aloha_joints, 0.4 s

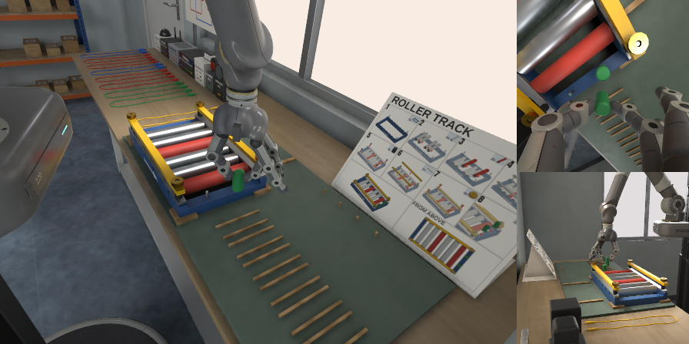R joints -17 33 7 123 -17 28 43, 465 172 943, 1 0 -100, 95 -32 1, 19, tips 0 -23 175, 30 95 176, 0 20 177, -30 103 173. Torso joints 872. Base. Camera 341 -391 1363, 24 78 -58, 97 -24 8
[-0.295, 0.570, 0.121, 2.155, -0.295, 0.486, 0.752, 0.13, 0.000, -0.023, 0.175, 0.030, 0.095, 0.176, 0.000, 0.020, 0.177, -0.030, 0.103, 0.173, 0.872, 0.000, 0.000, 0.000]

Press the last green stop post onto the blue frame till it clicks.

[-0.414, 0.495, 0.102, 2.303, -0.255, 0.404, 0.900, 0.03, 0.000, -0.002, 0.167, 0.030, 0.094, 0.177, 0.000, -0.013, 0.161, -0.030, 0.109, 0.169, 0.872, 0.000, 0.000, 0.000]
